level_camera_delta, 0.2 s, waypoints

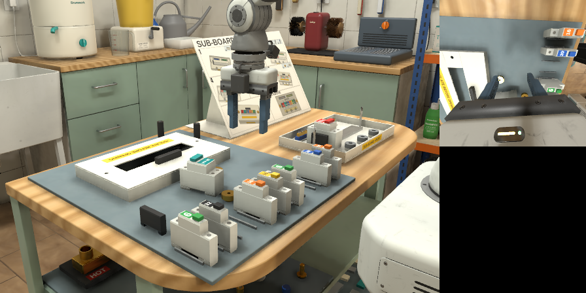R 59 253 846, 1 100 1, 83 0 -56, 62. Base. Camera 373, 0 34 94, 100 1 0

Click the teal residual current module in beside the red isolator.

R420500440499494500500 B499500501
